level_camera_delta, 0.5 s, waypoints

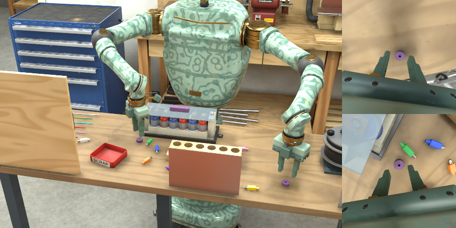R -139 863 1420, 0 100 0, 53 0 -85, 40. L 389 863 1147, 0 100 1, 74 1 -67, 40. Base. Camera 917, -1 49 87, 100 1 0

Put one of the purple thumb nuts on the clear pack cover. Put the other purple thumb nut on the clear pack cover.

R501527500 L495516488500501500500 B500500500
